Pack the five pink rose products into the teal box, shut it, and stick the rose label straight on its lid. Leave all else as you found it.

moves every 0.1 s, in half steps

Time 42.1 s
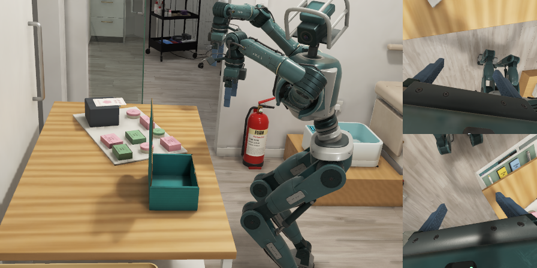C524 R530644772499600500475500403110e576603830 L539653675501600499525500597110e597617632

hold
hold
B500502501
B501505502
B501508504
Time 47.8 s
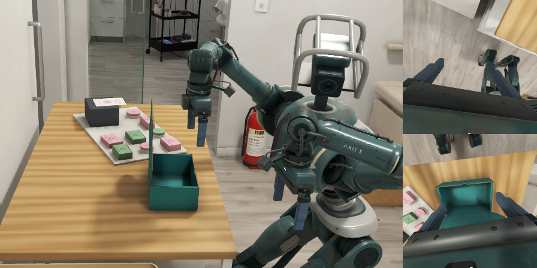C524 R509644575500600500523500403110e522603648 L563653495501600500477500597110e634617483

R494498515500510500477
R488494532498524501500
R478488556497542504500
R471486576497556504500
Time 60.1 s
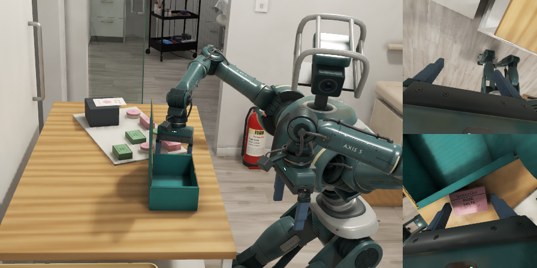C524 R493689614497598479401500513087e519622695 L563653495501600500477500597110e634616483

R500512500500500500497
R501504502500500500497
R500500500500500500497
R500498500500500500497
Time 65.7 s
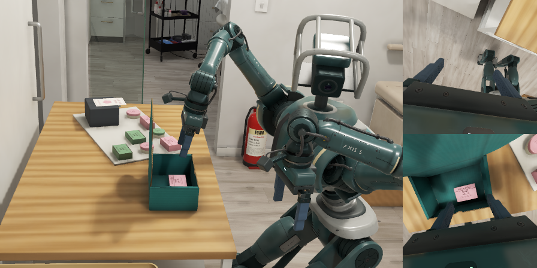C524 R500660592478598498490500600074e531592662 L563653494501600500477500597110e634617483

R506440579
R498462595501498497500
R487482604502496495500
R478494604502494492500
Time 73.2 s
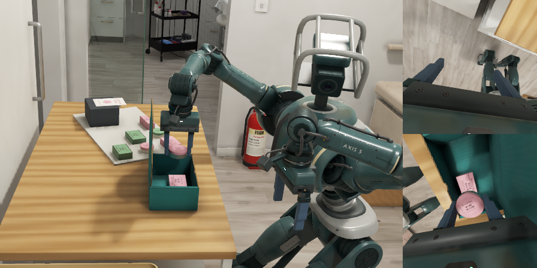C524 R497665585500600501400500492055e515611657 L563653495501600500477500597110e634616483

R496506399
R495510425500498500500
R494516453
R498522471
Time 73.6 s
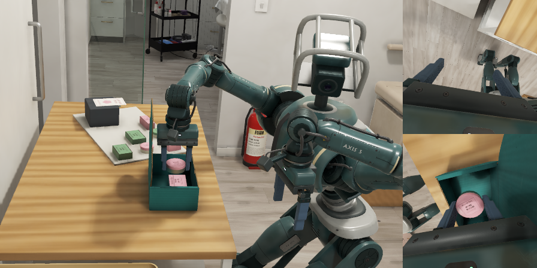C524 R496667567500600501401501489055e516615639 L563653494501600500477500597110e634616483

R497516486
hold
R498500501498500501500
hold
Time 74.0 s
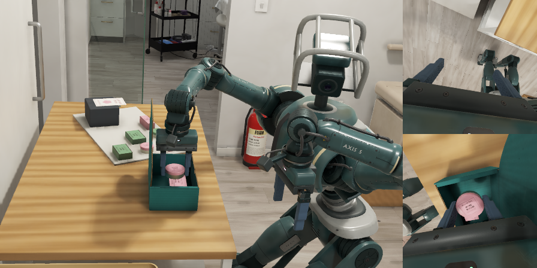C524 R496670565500600500401500489055e516616638 L563653495501600500477500597110e634617483

hold
R502520499
R502542499
R500560500
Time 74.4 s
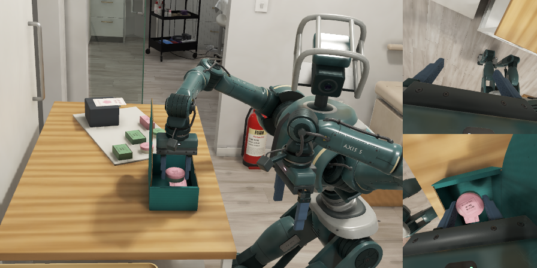C524 R496674565500600500401500489055e515618638 L563653495501600500477500597110e634617483

R500564500e491520500
R502560499
R503550501
R501536502
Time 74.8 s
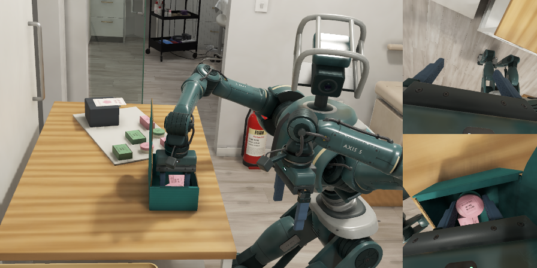C524 R496685565500600500401500489055e513623638 L563653495501600500477500597110e634617483

R500524500
R500512500
R500506500500500500510
hold
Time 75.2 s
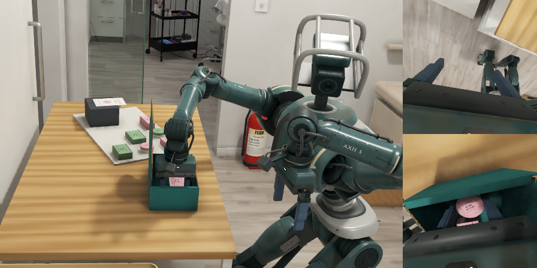C524 R496690566500600500401500489059e513624638 L563653495501600500477500597110e634617483

hold
hold
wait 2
R500484500
R500464500
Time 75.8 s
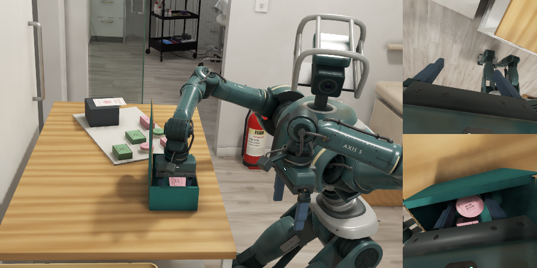C524 R496689566500600500401500489065e513624638 L563653495501600500477500597110e634617483

R500440500
R502424503500500500483
R506412519
R511410540
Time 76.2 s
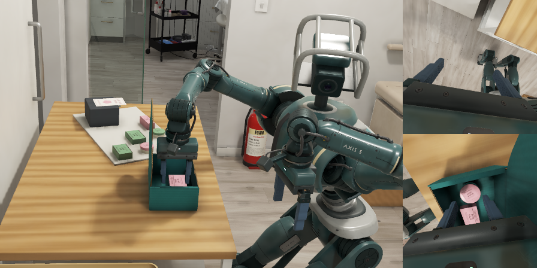C524 R497674567500600500401500489052e515617640 L563653494501600500477500597110e634617483

R516424565500498500500
R515444583502494499500e508462583
R505462596502492499500
R497474600500492500500
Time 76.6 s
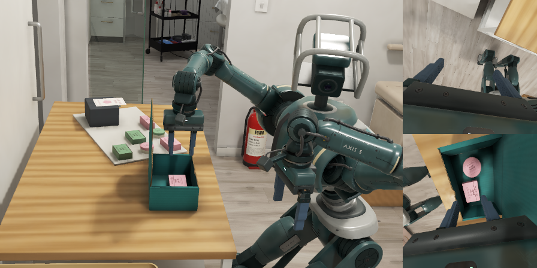C524 R500660584499600500401499486048e517609657 L563653495501600500477500597110e634617483

R487484604500490500500
R478490604502486499500
R470494602502486499500
R467498601502486499500e514516582
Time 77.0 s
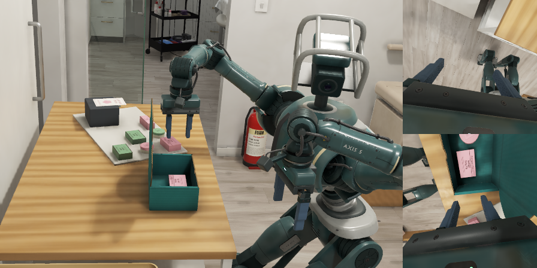C524 R496658603499600500402499478048e518611678 L563653495501600500477500597110e634617483

R464502600502484499500e516518578
R464502600502484499500e518522573
R464506600500484500500e520526569
R464506600500484500500e523526565
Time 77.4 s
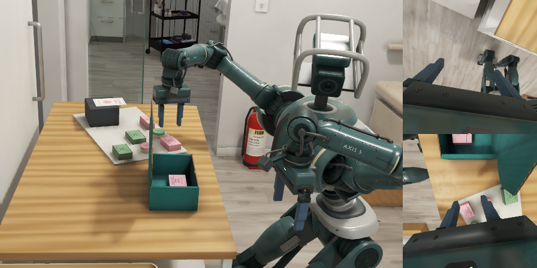C524 R488658628500600500406500466048e522616694 L563653495501600500477500597110e634617483

R466508599500484500500
R466510599502486499500
R464512600502488499500
R464514600500488500500
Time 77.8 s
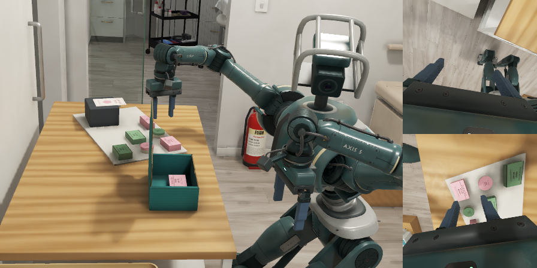C524 R480660650500600500410500456048e527623706 L563653495501600500477500597110e634617483

R466516599500490500500
R465516597502492499500e523518533
R464520596
R464524596501498502500
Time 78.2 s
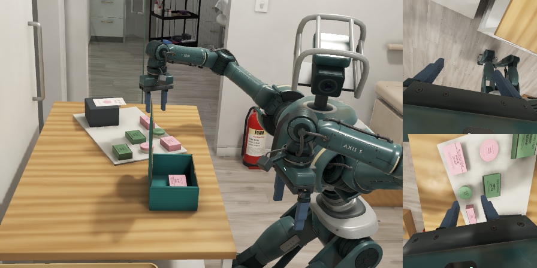C524 R473664671501600500413500450048e532628714 L563653495501600500477500597110e634617483

R466530595
R469532588500502500500
R475532569
R480534550501502502500
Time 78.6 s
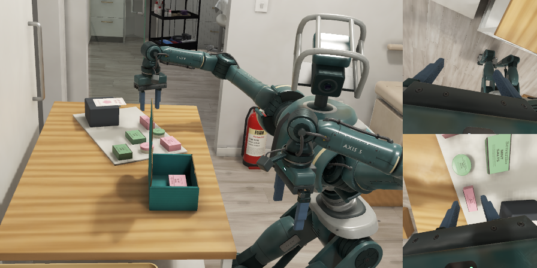C524 R466671690501600499413500451048e534633718 L563653495501600500477500597110e634617483

R489532529501502502500
R494528515
R497516506
hold
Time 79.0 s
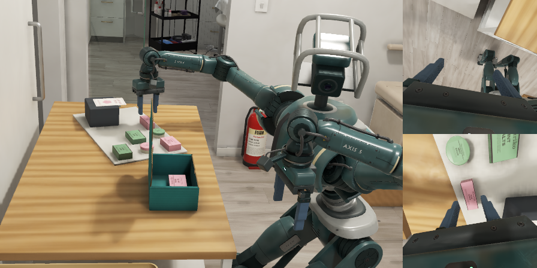C524 R465676694500600500412500452048e535635719 L563653495501600500477500597110e634617483

hold
hold
R499520498500502500500
R499540498500502500497
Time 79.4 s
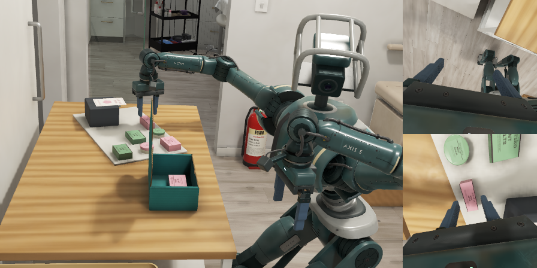C524 R464679694500600500412500452048e535635719 L563653494501600500477500597110e634616483

R500550500500502500500
R500546500500502500497e505506504
R500534500
R500522500500500500497
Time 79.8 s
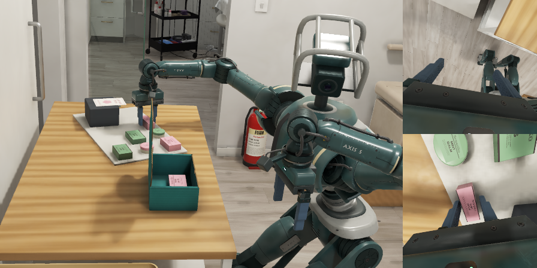C524 R464688694500600500412500453039e535637720 L563653495501600500477500597110e634617483

R500512500
R500504500500500500497
hold
R500500500500500500497
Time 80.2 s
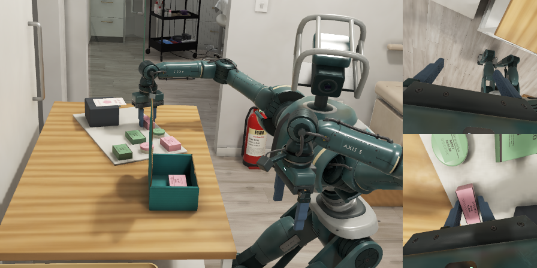C524 R464689694500600500412500453033e535638720 L563653495501600500477500597110e634617483

hold
R500500500500500500497
hold
R500500500500500500497
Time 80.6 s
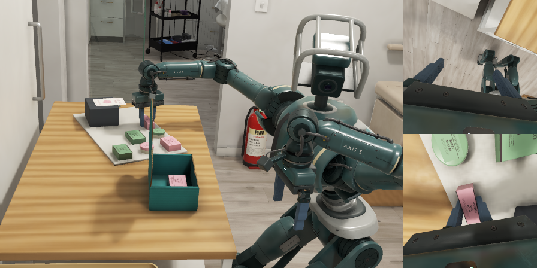C524 R464689694500600500412500453030e535638720 L563653495501600500477500597110e634617483

hold
hold
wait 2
R500484500
R501466497
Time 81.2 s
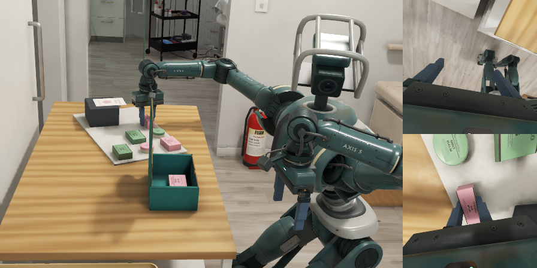C524 R464687694500600500412500453030e535638720 L563653495501600500477500597110e634617483

R505448484500498500500
R511440466
R524448441500496500500
R535464419500496500500
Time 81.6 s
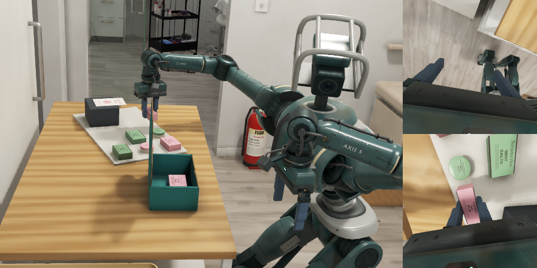C524 R468676685500600500413500451030e534634718 L563653495501600500477500597110e634617483

R539474407
R539478402e487476480
R539478402500504500500
R540478404500506500500
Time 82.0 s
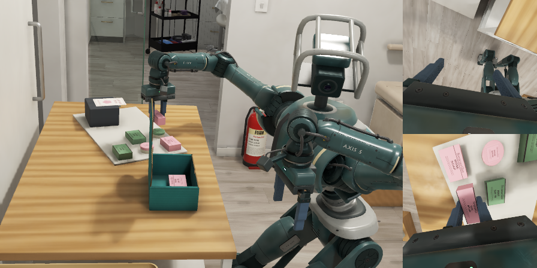C524 R476671666500600500412500452030e532630715 L563653495501600500477500597110e634617483

R540480404500510500500
R538480405499512498500
R538482405499516498500e476468456
R537484403498518501500e475466452
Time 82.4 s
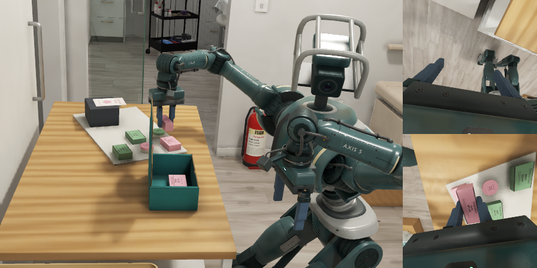C524 R485667643500600501408500462030e526624706 L563653495501600500477500597110e634617483

R534486401498518501500e473468444
R533490399500518500500e473470435
R530494398500520500500e474472430
R528494399500518500500e476474424
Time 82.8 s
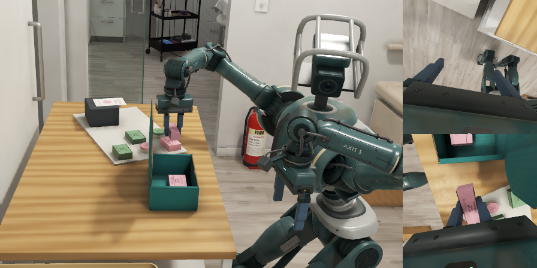C524 R492665621500600501403500475030e520617692 L563653495501600500477500597110e634617483

R524496399497516499500e477476419
R520498397498516501500
R520502397500514500500
R518504401500510500500
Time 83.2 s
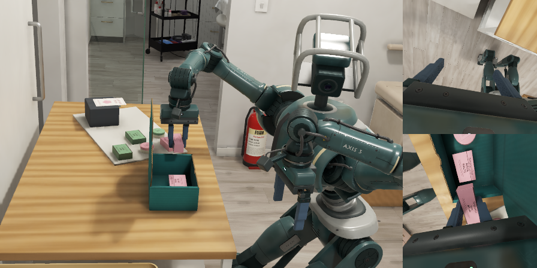C524 R497665599500600501401500486030e516613674 L563653495501600500477500597110e634616483

R513508417498508501500
R509512438498506501500
R504518459
R502520476
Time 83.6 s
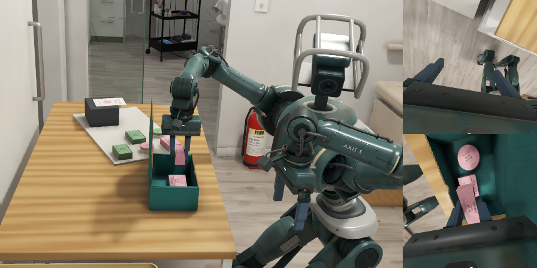C524 R498668586500600500401500489030e514613660 L563653495501600500477500597110e634616483

R500512488
R501504497
hold
hold
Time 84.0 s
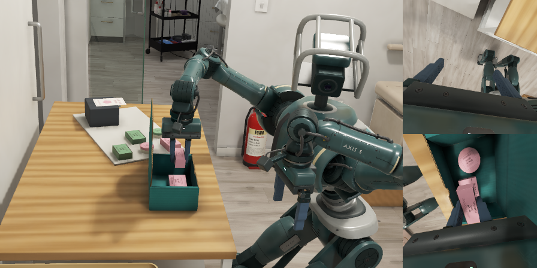C524 R498669585500600500401500489030e514614659 L563653495501600500477500597110e634617483

R500530500e498506501
R500560500
R500566500
R500552500
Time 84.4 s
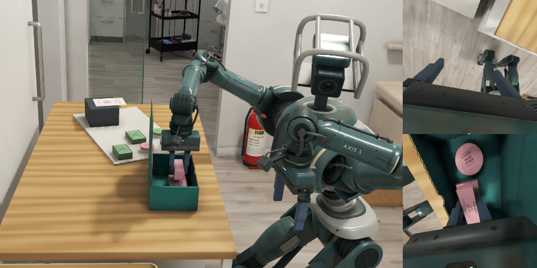C524 R498680585500600500401500489030e512617659 L563653495501600500477500597110e634617483

R500536500
R500522500
R498514501
R498508501500500500510
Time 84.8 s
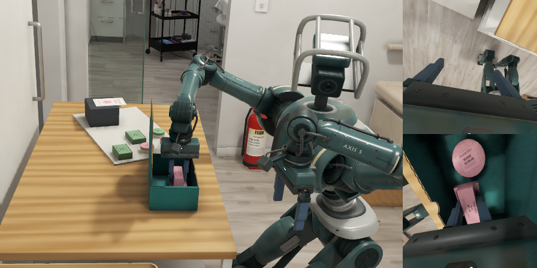C524 R498685585500600500401500489030e511620659 L563653495501600500477500597110e634617483

hold
hold
hold
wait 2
R500482500
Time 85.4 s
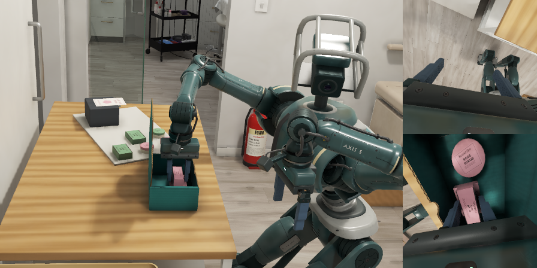C524 R498685586500600500401500489040e511620659 L563653495501600500477500597110e634617483

R500462500
R501438502
R501420502500500500527
R498404505e520460503
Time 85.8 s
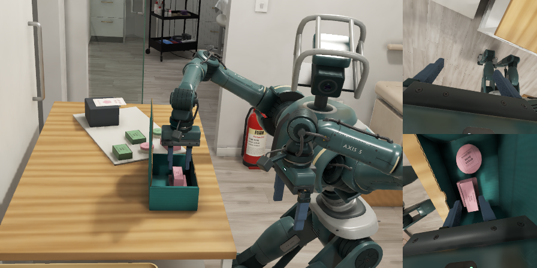C524 R498673586500600500401500489043e513616659 L563653495501600500477500597110e634617483

R497396511e523456503
R495394519e523460508
R494398526e522466511
R489404541500498500500e522470520
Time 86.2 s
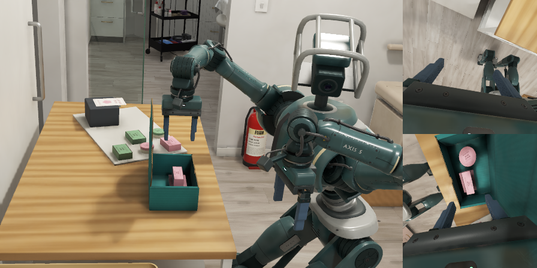C524 R497650590500600500401500489067e518607661 L563653495501600500477500597110e634617483

R485410554
R478426572
R472446585502502499500
R465472593502504499500e520488560
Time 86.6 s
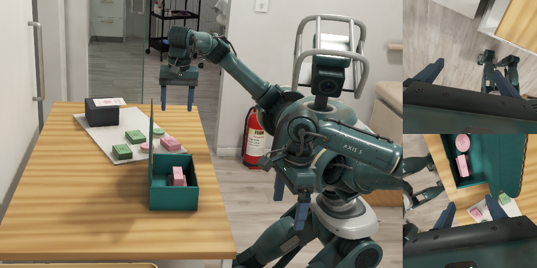C524 R493634604500600500401500489067e522603670 L563653495501600500477500597110e634617483

R460496596500506500500e519494567
R458522592500508500500e508514567
R457546586502510499500e499530563
R454564574502510499500e496536555
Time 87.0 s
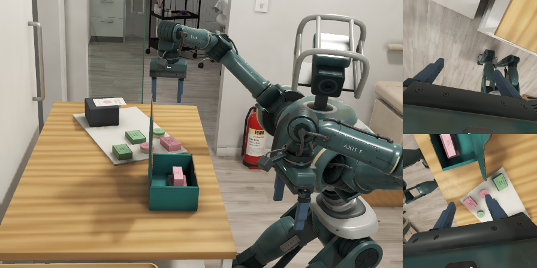C524 R484638624500600500400500494067e524606684 L563653495501600500477500597110e634617483

R456574564500510500500
R456584552
R457590542501504502500
R462594530
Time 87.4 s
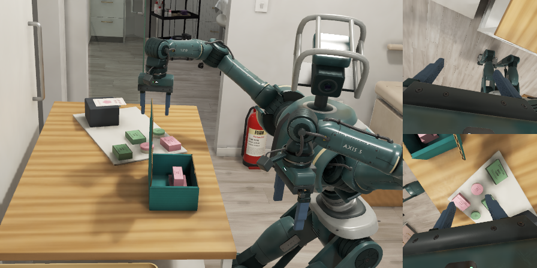C524 R474655636500600500400500500067e522615693 L563653495501600500477500597110e634617483

R469592522500500500500
R480578513
R489560509
R495542503
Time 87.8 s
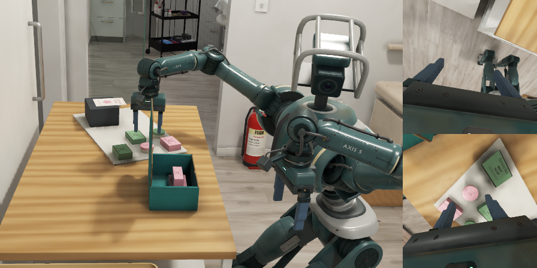C524 R470672640500600500400500500067e520622696 L563653495501600500477500597110e634617483

R498530501
R500516500
R500506500
hold
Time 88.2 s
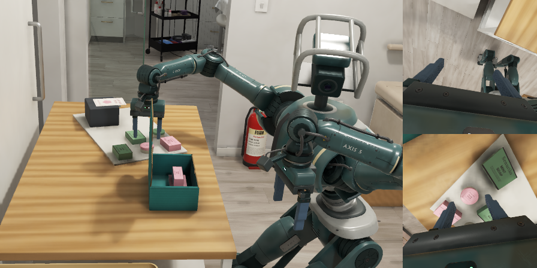C524 R469677640500600500400500500067e519624696 L563653495501600500477500597110e634617483

hold
R501520502
R502542503500500500497
R502550503
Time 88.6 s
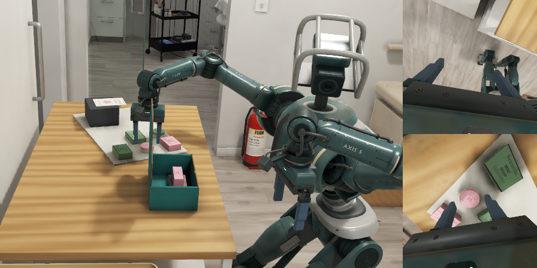C524 R470683641500600500400500500064e519626697 L563653495501600500477500597110e634617483

R501546502500500500497
R500536500
R500524500500498500497
R500512500
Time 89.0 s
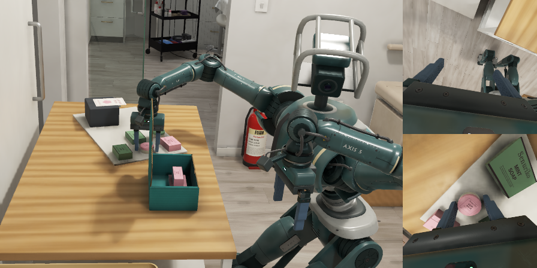C524 R470689641500600500400500499058e518629698 L563653495501600500477500597110e634617483

R500504500500500500497
hold
R500500500500500500497
hold
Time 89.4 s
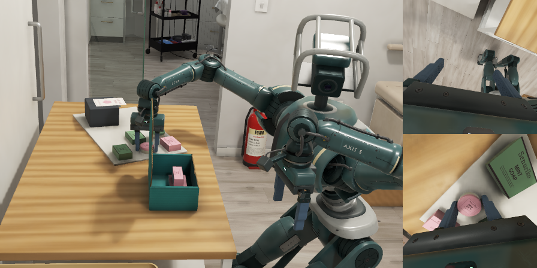C524 R469689641500600500400500499052e518629698 L563653495501600500477500597110e634617483

R500500500500500500497
hold
R500500500500500500497
hold
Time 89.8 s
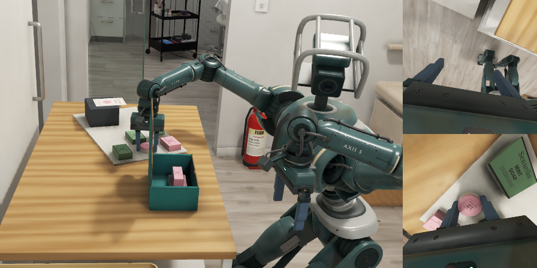C524 R469689641500600500400500499047e518629698 L563653495501600500477500597110e634617483

R500500500500500500497
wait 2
R500484500
R500466500
R502440499
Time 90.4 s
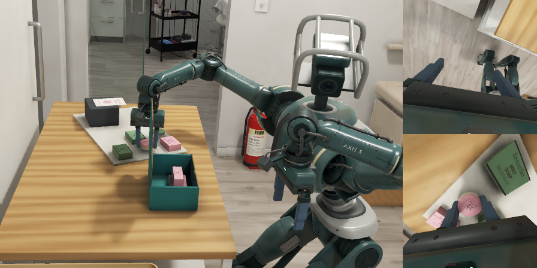C524 R470685641500600500400500499047e518628698 L563653495501600500477500597110e634617483

R503422498
R510408497e511460491
R518404492
R539412483
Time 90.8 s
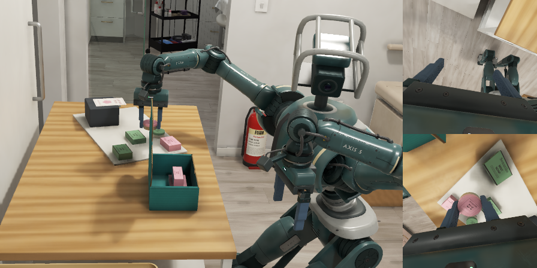C524 R473665639500600500400500499047e521621696 L563653495501600500477500597110e634617483

R559430469
R570460449500496500500
R570486433500492500500
R562504419500490500500e493478463
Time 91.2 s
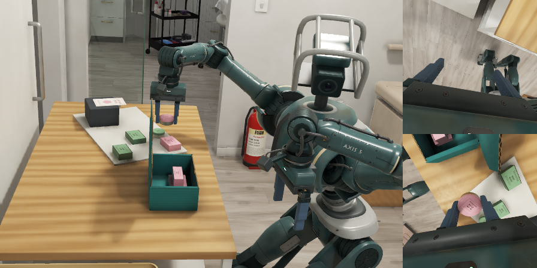C524 R487658628499600500400499495047e522615694 L563653495501600500477500597110e634617483

R550510410499492498500e486478446
R537514403499494498500e480484431
R529516401500494500500e478488423
R523516398500496500500e480492415
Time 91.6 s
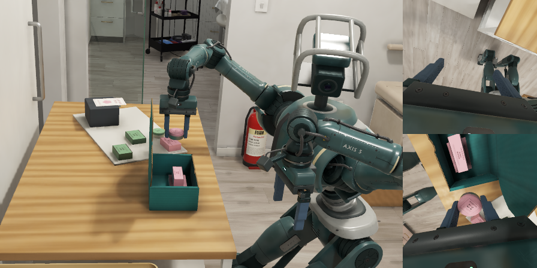C524 R495661606500600501400500490047e519611680 L563653495501600500477500597110e634617483

R517514396e483494409
R510512396e487498404
R506508396498498501500e494502403
R501510396e499508400
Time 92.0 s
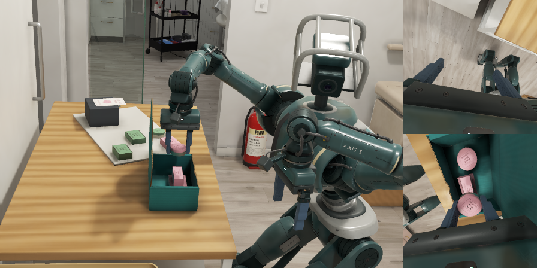C524 R497663584500600500401500489047e516611659 L563653495501600500477500597110e634617483

R499512400
R497514417500500500500
R498516439
R497520463
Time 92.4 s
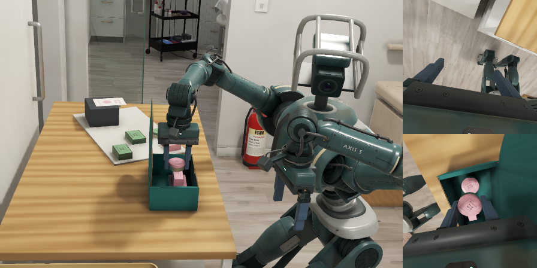C524 R497666567500600501401500489047e517614640 L563653494501600500477500597110e634617483

R497522479
R497514490
hold
hold
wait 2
